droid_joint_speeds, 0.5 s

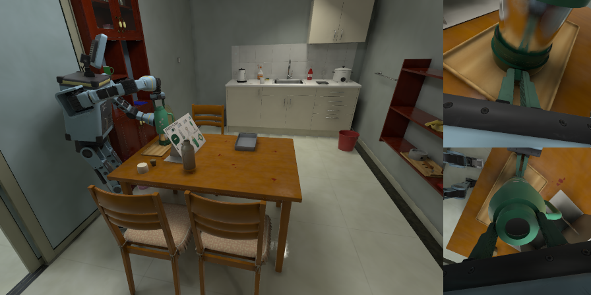R joints 113 -1 -100 69 -75 85 -48, 483 60 1085, 0 1 -100, 90 44 0, 64. L joints 38 21 -30 56 -83 70 -98, 479 131 774, 4 -88 -47, -100 -5 0, 11. Torso joints 504. Base. Camera 728 -1796 1564, 13 89 -44, 99 -16 -3

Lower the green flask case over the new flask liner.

[-0.16, -0.01, -0.10, 0.01, -0.11, -0.15, 0.02, 0.60, 0.00, 0.00, 0.00, 0.00, 0.00, 0.00, 0.00, 1.00, 0.000, 0.000, 0.000, 0.000]
